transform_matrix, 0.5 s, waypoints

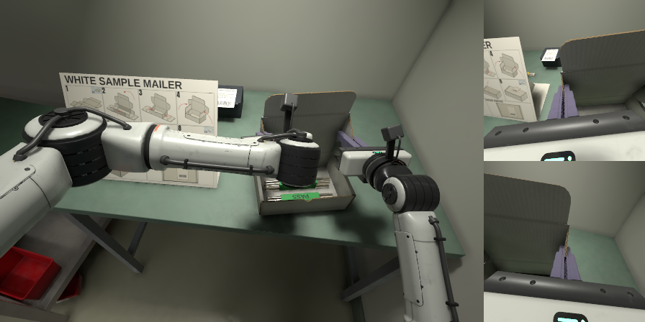R 597 -248 157, 92 6 -39, 6 -100 0, 2. L 572 -33 173, 80 14 -58, 17 -99 0, 3. Base. Head 2 50. Camera 147 3 582, 64 2 -77, 3 -100 0
right matrix: 0.387 0.063 0.920 0.597 0.024 -0.998 0.059 -0.248 0.922 -0.001 -0.388 0.157; gripper: 0.002
left matrix: 0.574 0.172 0.800 0.572 0.100 -0.985 0.141 -0.033 0.813 -0.001 -0.583 0.173; gripper: 0.003
base: 0.000 0.000 0.000
head: 0.035 0.872

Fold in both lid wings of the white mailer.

right matrix: 0.144 0.070 0.987 0.579 -0.005 -0.997 0.071 -0.248 0.990 -0.016 -0.143 0.146; gripper: 0.004
left matrix: 0.357 0.170 0.919 0.548 0.068 -0.986 0.155 -0.036 0.932 0.007 -0.363 0.163; gripper: 0.004
head: 0.032 0.872
